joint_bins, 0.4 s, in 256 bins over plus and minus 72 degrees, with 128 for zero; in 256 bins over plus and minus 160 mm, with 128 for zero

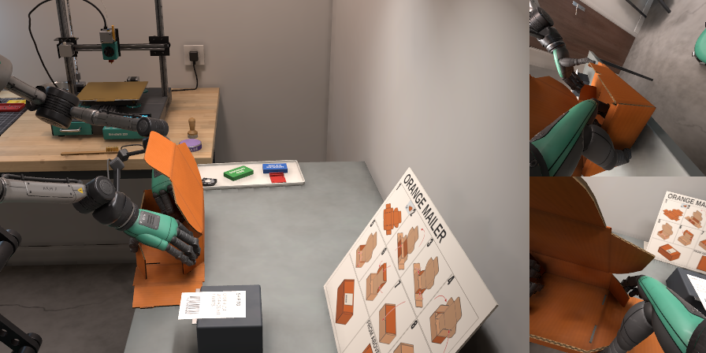R joints 89 54 -113 104 42 -32 92, 529 -137 915, 3 41 -91, 100 -7 0, 96, tips 15 -19 118, 21 108 122, 4 107 124, -13 104 122, -28 103 103. L joints 41 35 -48 88 73 -57 -77, 533 93 880, 45 -2 -89, 12 99 4, 49, tips 15 -15 125, 19 -77 125, 4 -80 125, -14 -58 124, -27 -62 110. Torso joints 330. Base. Camera 691 -1222 1571, 4 91 -41, 100 -4 -1

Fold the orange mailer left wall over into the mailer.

128 128 128 128 128 128 128 255 128 129 129 128 126 130 128 125 130 128 124 128 128 126 129 129 129 129 131 128 126 130 113 128 128 128 129 132 128 128 132 128 129 133 126 128 133 128 128 128 128 128
